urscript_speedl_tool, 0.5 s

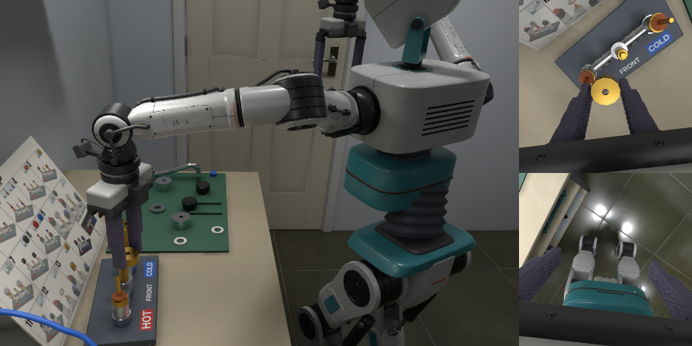R 243 323 1299, 0 100 0, 86 0 51, 128. L -218 527 686, 0 100 1, 33 -1 94, 41. Base. Camera 685, 3 45 89, 100 -6 0

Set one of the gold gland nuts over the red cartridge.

speedl(in_tool([0.000, 0.000, 0.000, 0.00, 0.00, 0.00]), a=5) # right
rq_move(0) # right
speedl(in_tool([-0.002, -0.059, 0.005, 0.00, 0.00, 0.01]), a=5) # left
rq_move(186) # left
set_base([0.000, 0.000, 0.000])
